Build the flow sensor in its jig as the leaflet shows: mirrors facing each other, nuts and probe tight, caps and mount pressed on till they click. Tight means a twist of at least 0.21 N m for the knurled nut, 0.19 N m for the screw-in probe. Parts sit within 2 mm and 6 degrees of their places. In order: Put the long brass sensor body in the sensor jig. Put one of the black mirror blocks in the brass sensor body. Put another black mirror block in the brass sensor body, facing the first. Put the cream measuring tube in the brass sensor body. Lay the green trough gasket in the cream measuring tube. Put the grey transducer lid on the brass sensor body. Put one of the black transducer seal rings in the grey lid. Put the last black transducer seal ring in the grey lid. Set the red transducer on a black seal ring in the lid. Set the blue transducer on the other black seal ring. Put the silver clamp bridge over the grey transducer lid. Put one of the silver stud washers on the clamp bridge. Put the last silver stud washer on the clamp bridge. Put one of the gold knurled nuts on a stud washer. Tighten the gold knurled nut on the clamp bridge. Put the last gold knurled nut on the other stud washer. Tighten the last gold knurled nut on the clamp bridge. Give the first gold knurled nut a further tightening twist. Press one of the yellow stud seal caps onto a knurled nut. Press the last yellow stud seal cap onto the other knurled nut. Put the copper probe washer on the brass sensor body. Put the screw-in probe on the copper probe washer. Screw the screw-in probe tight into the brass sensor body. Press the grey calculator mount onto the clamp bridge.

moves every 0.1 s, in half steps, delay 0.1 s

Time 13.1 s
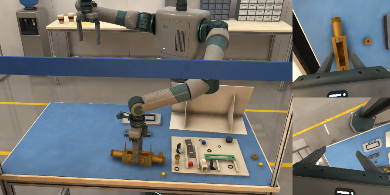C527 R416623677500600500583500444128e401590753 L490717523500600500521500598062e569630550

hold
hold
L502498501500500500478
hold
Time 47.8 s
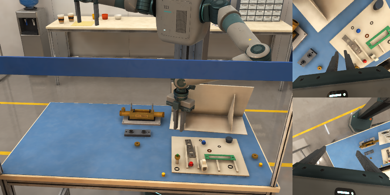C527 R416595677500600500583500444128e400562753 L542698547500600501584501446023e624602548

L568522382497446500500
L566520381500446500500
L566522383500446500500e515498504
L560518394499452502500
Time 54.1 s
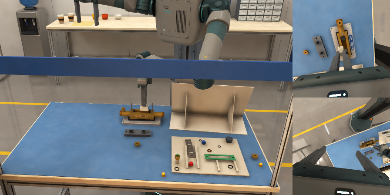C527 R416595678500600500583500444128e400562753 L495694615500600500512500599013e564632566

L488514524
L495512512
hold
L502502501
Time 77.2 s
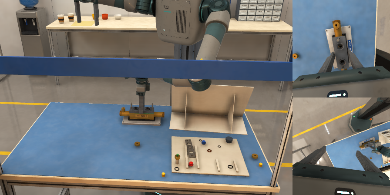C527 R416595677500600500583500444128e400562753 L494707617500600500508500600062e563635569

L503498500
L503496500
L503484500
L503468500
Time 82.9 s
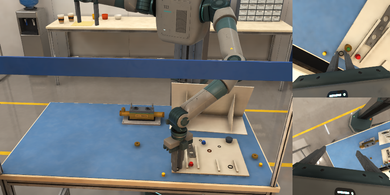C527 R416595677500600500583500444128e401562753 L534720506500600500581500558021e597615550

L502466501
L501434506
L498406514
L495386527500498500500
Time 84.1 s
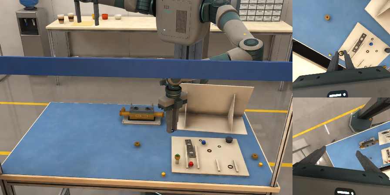C527 R416595677500600500583500444128e401562753 L527678530500600499579501561021e610594544

L468442622
L467448624503494500500
L467454626503494500500
L466460628503494500500
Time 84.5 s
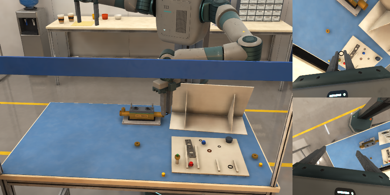C527 R416595677500600500583500444128e400562753 L521668551500600499577501564021e604592543

L466466628503494500500
L468472629501494498500e423498501
L466476631
L466486631500496500500
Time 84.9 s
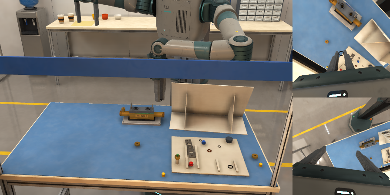C527 R416595677500600500583500444128e400562753 L515663573500600499575500567021e592592543

L466498631502494501500
L469516628502494501500
L469532625503494500500
L472554615
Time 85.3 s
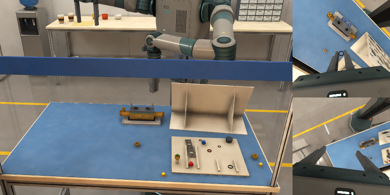C527 R416595677500600500583500444128e400562753 L508663595500600499572500569021e575596547

L474574603500496500500
L479596584500496500500
L485608565
L491610545502498501500
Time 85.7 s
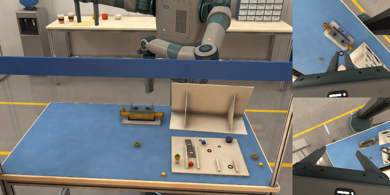C527 R416595677500600500583500444128e400562753 L503677611501600499571500571021e564609554

L497602529
L499582517
L501562508e503532515
L502546504e502520510
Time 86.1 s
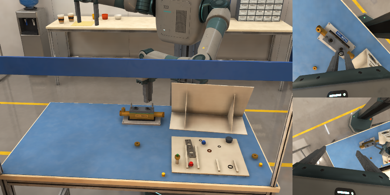C527 R416595677500600500583500444128e400562753 L502694616501600500570499571021e563619559

L503534503
L503520503
hold
L502502501
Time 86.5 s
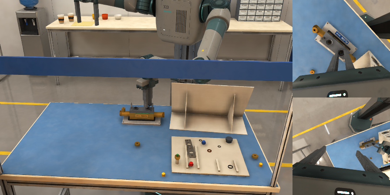C527 R416595677500600500583500444128e400562753 L502699617501600500570499571021e564621560

hold
hold
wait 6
L503504500499498502500
L503508500
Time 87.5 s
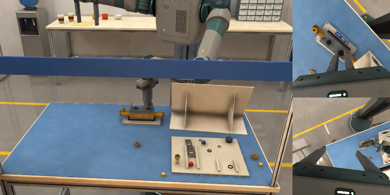C527 R416595677500600500583500444128e400562753 L502700617500600500570500571021e564621560

L503512500
L503510500
hold
hold
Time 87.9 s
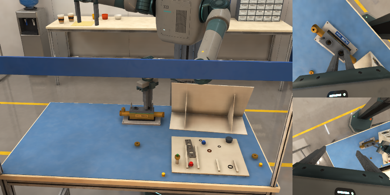C527 R416595677500600500583500444128e400562753 L502702617500600500570500572021e564622560

hold
L503498500502500501507
hold
L504496501
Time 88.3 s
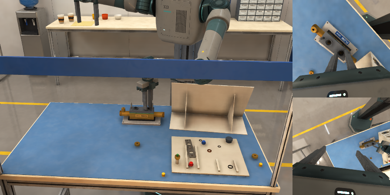C527 R416595677500600500583500444128e400562753 L502702617500600500570500572028e564622560

L504482501
L503462500
L505430497
L511402491500498500503
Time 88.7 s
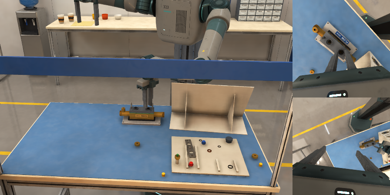C527 R416595677500600500583500444128e400562753 L502696617499600500570500572028e564620559

L522382477498496499500
L536378463498492499500
L556392442500490500500
L573414423500486500500
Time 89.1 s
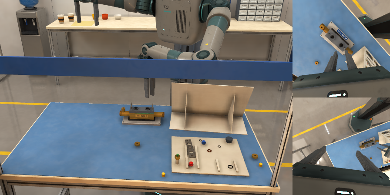C527 R416595677500600500583500444128e400562753 L507677611499600500567501574031e569608552

L585442407500482500500
L592468400501480498500
L594494396501480498500e644468474
L594512394498480499500
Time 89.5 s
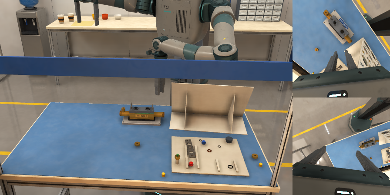C527 R416595677500600500583500444128e400562753 L522670594499600500558500581031e591601545

L593524395498480499500
L594534396500480500500
L593542398500482500500
L592548400500482500500
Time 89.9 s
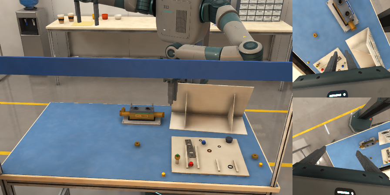C527 R416595677500600500583500444128e401562753 L537675576499600500549500587031e616599546

L591552401498482499500
L589556400498480499500e599494525
L588558401498480499500e586492525
L588558401499482502500e579492527
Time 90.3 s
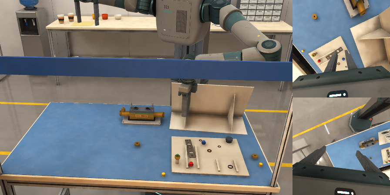C527 R416595677500600500583500444128e400562753 L552685559500600500538500592031e634598550

L588558401499482502500
L589558403499482502500
L586558403497482500500
L586558403498482499500
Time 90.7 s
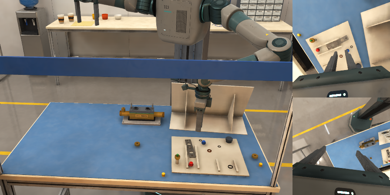C527 R416595677500600500583500444128e400562753 L567695542500600501528500596031e646597555

L585556402498482499500
L586558403499480502500
L585556404497482500500
L584554409497482500500e502512504
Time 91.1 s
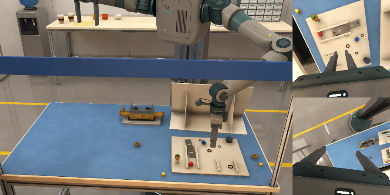C527 R416595677500600500583500444128e400562753 L581705525500600501518499598031e650599557

L575548417497484500500e494512501
L563542430497486500500e491512498
L546530448497490500500
L534520463
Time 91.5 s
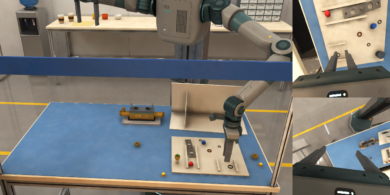C527 R416595677500600500583500444128e400562753 L593713512499600500509500600031e650601558

L521512478500496500500
L512506489
hold
hold
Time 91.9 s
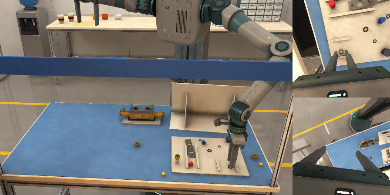C527 R416595677500600500583500444128e400562753 L595715509499600500507500600031e649602558

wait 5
L500498503
hold
hold
L499510502498500499500
L497522503
L497528503
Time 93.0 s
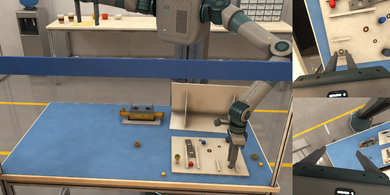C527 R416595677500600500583500444128e400562753 L595716509500600500507500600031e648603557

L500524503
hold
hold
L502500501
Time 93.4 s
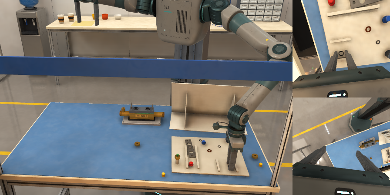C527 R416595677500600500583500444128e400562753 L595720510500600500507500600031e647604557

L500500503500500500488
hold
hold
hold
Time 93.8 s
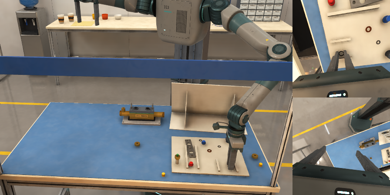C527 R416595677500600500583500444128e400562753 L595720510500600500507500600021e647604557

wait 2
L502486501
L499470504
L487450515
L472438531
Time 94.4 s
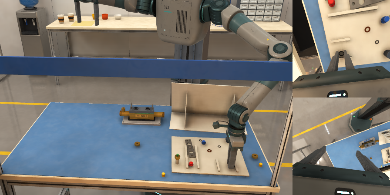C527 R416595677500600500583500444128e400562753 L594716510500600500507500600021e649602557

L447440554
L427450575
L413464589
L408476595
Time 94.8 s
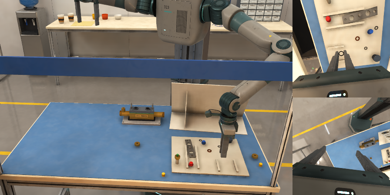C527 R416595677500600500583500444128e400562753 L583707521500600499507501600021e649600557

L404484597e456510481
L404486597
L405486598
L407488599
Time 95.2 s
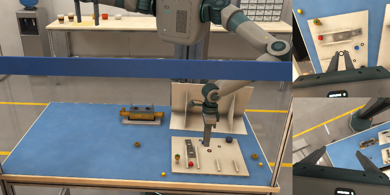C527 R416595677500600500583500444128e400562753 L566705537500600499507501600021e642602554

L405488598
L405488598
L405488598
R502498501 L405488598e406530484
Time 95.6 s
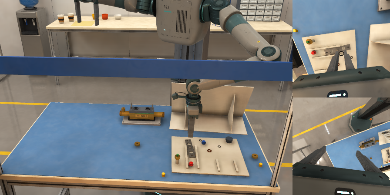C527 R416595677500600500583500444128e400562753 L550703554500600499507501600021e630607551

L406488596
L406488596
L406488596
L405488598
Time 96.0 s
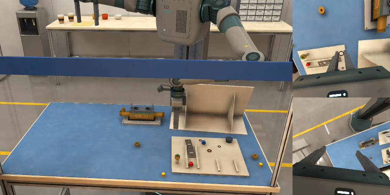C527 R416595677500600500583500444128e400562753 L533701570500600500507500600021e613613550

L405488598
L406488596e378528512
L406488596
L406488596
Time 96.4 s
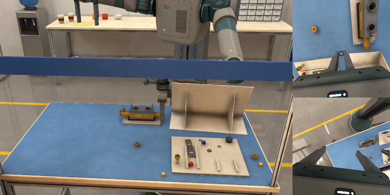C527 R416595677500600500583500444128e400562753 L517699586500600500507500600021e593619552

L406488596
L406486596
L408488595
L412488593
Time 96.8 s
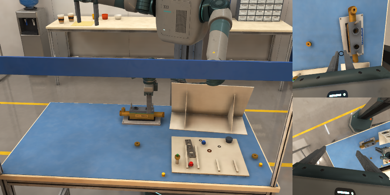C527 R416595677500600500583500444128e400562753 L500698603501600500507500600021e571623558

L421494582
L433498571
L451506553
L466510537
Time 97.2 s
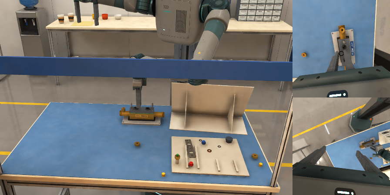C527 R416595678500600500583500444128e400562753 L487697615501600500507500600021e556626566

L482512521
L494510510
L499506504
hold
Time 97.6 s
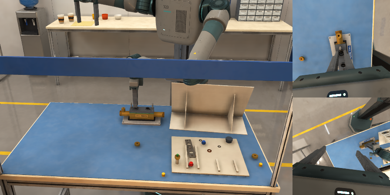C527 R416595677500600500583500444128e400562753 L485699618500600500507500600021e553627568

hold
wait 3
L506498499
hold
hold
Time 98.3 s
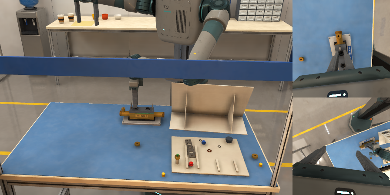C527 R416595677500600500583500444128e400562753 L485700618500600500507500600021e553627568

hold
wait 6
L503504500500502500500
L504510498
L504514498
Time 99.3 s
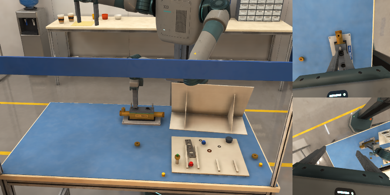C527 R416595677500600500583500444128e400562753 L485700618500600500508500600021e553628568

L504512498
hold
hold
hold
